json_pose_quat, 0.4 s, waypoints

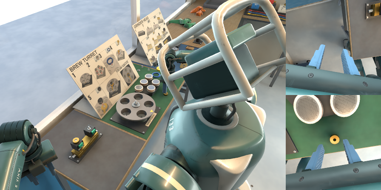R 394 -387 50, -1 0 -100, 20 -98 0, 46. L 391 341 171, 0 1 -100, -26 -97 -1, 40. Base. Camera -30 390 761, 46 -60 -66, -79 -61 0
{"right": {"position": [0.394, -0.387, 0.050], "rotation": [0.002, -0.995, -0.102, 0.003], "gripper": 0.046}, "left": {"position": [0.391, 0.341, 0.171], "rotation": [0.005, -0.991, 0.130, -0.001], "gripper": 0.040}, "base": [0.000, 0.000, 0.000]}

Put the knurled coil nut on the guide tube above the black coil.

{"right": {"position": [0.396, -0.391, 0.016], "rotation": [0.001, -0.995, -0.102, 0.002]}, "left": {"position": [0.391, 0.341, 0.170]}}
